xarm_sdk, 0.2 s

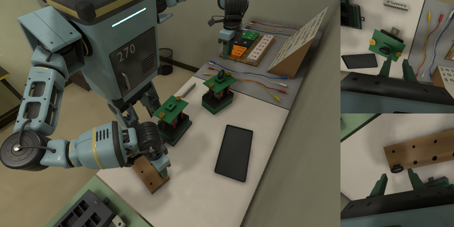R 394 -282 94, 0 0 -100, -97 23 0, 56. L 385 259 279, 0 -1 -100, 6 100 -1, 30. Base. Camera 652 -450 731, -45 48 -75, 80 60 -10
right.set_servo_cartesian([393.9, -282.5, 94.3, 179.9, 0.1, -103.3])
right.set_gripper_position(435)
left.set_servo_cartesian([384.9, 259.1, 278.7, -179.7, 0.1, 176.8])
left.set_gripper_position(233)
base.move(0.0, 0.0, 0.0)

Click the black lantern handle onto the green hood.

right.set_servo_cartesian([394.1, -282.6, 94.8, 180.0, 0.1, -103.3])
left.set_servo_cartesian([388.7, 269.5, 281.8, -180.0, -0.1, 180.4])
